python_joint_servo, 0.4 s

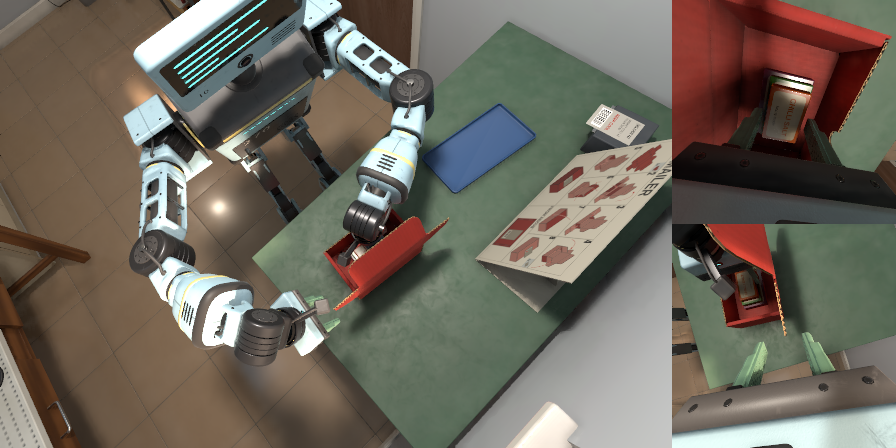R joints 131 26 -84 53 115 -92 -60, 653 -172 211, -1 43 -90, 100 1 -1, 50. L joints 125 9 -95 73 96 -87 -25, 564 8 68, 0 0 -100, -100 -2 0, 59. Torso joints 367. Base. Camera 797 -93 966, -36 7 -93, 58 80 -16
right.servo_j([2.287, 0.457, -1.472, 0.921, 2.001, -1.611, -1.047])
right.gripper.move(0.050)
left.servo_j([2.187, 0.152, -1.660, 1.281, 1.683, -1.522, -0.431])
left.gripper.move(0.059)
torso.move(0.367)
base.move(0.000, 0.000, 0.000)

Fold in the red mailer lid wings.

right.servo_j([2.290, 0.459, -1.471, 0.923, 2.001, -1.613, -1.047])
left.servo_j([2.238, 0.426, -1.560, 1.473, 1.762, -1.539, -0.502])
left.gripper.move(0.050)
torso.move(0.366)
